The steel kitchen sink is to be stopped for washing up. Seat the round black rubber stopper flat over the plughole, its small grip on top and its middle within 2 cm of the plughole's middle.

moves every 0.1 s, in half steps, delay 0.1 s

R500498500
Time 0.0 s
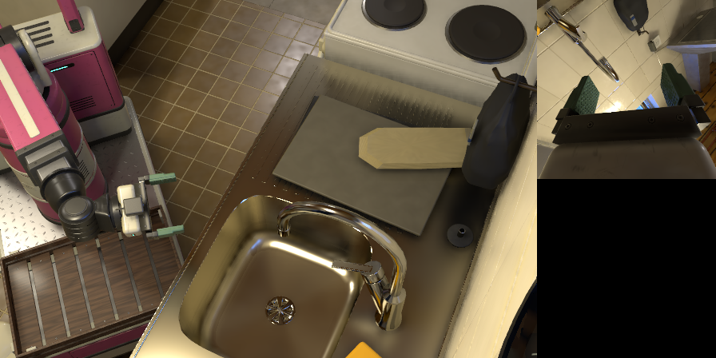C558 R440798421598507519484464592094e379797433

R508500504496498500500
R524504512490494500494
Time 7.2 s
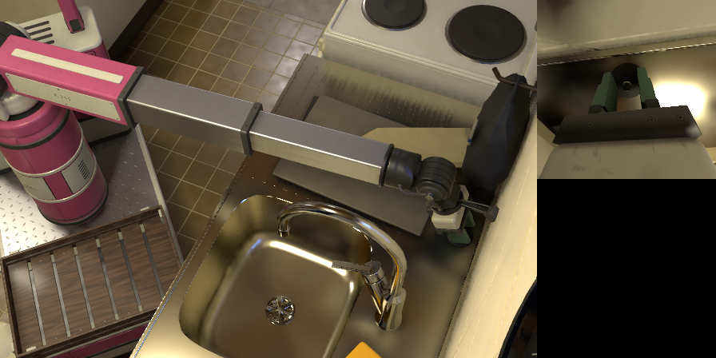C558 R588847425542589483462499407032e544802443

hold
hold
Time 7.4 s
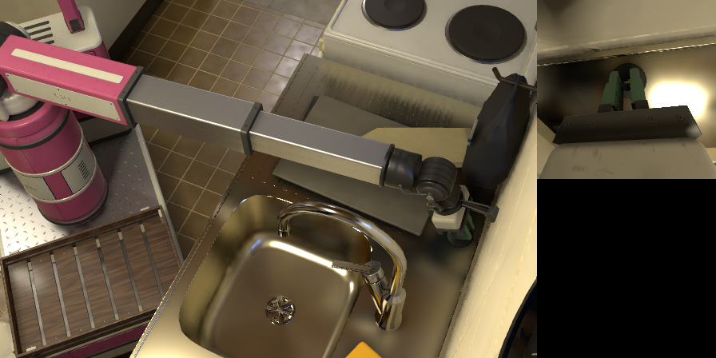C558 R588847425542589483462500407013e544802443

R496490498
R494478498500500500495
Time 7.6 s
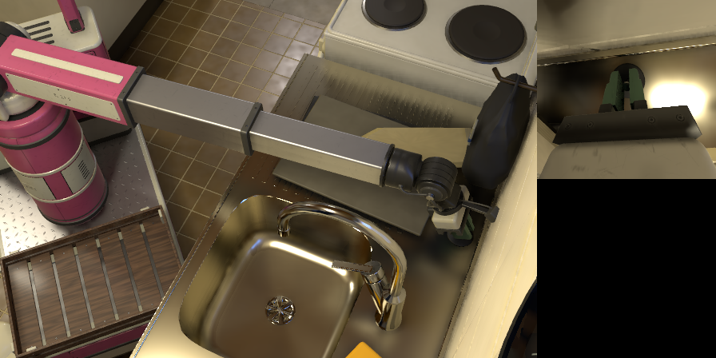C558 R588847425542589483462500407012e544802443

R486466494
R474460490500500500504
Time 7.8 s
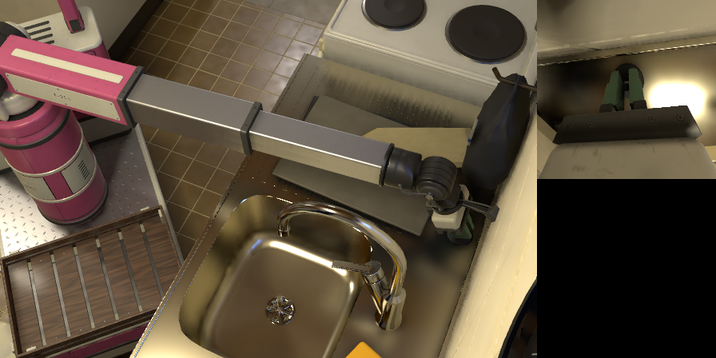C558 R588845425542589483462500407011e543801443

R468464488
R472474490500502498500
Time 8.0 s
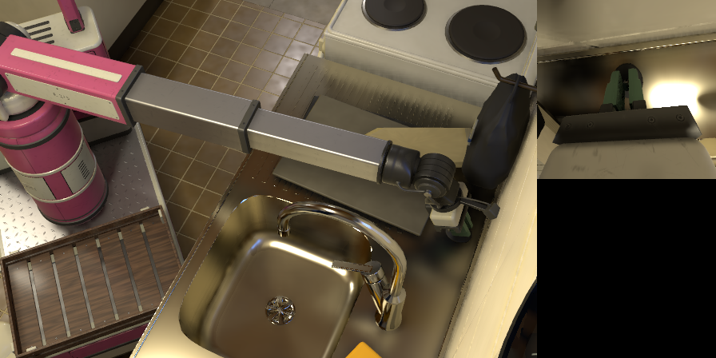C558 R586841424542589483462500407010e541797442

R482484492
R490492494500502500500
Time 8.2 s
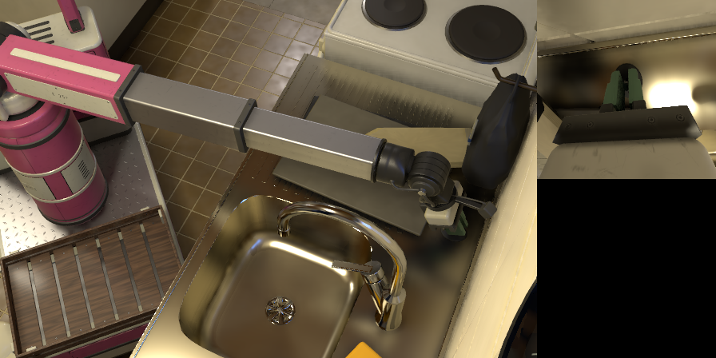C558 R583839423542589483462500407010e538795441

hold
hold
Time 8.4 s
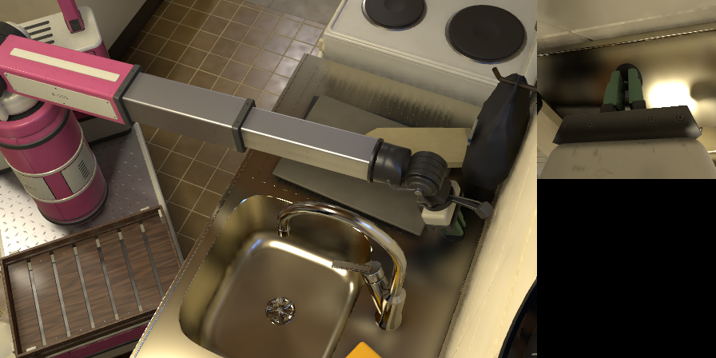C558 R582838423542589483461500408010e537795441

hold
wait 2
R480488494500506500500
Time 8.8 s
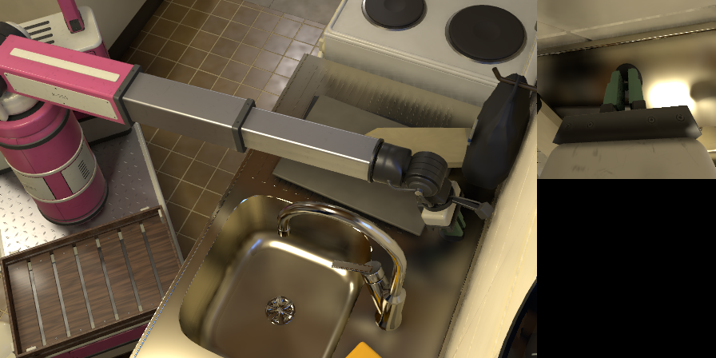C558 R582838423542589483461500408010e538795441

R456482488500512500500
R426478480500520500500
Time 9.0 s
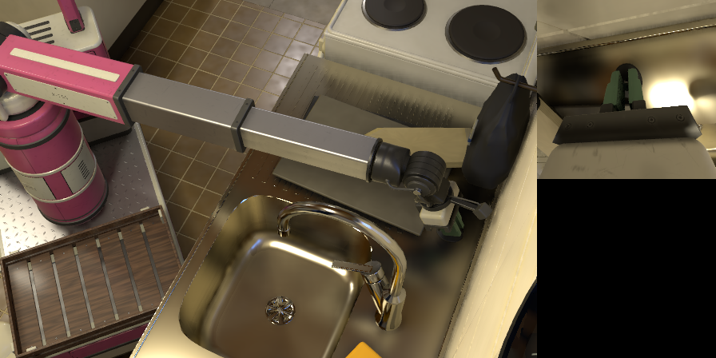C558 R579837422541589482459500409010e537794441

R406482478500526500500
R392490478500534500500
